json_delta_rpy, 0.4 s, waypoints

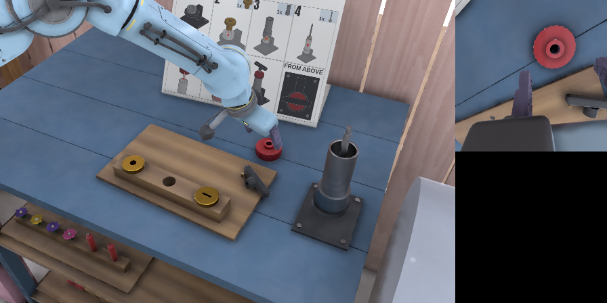R 773 24 867, 36 9 -93, 28 -96 1, 70. Camera 385 -581 1483, 34 63 -69, 87 -48 -1

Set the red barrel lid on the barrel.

{"arm": {"position": {"x": 19.5, "y": 4.8, "z": -45.0}, "rotation": {"roll": 0.2, "pitch": 0.0, "yaw": 0.3}}}
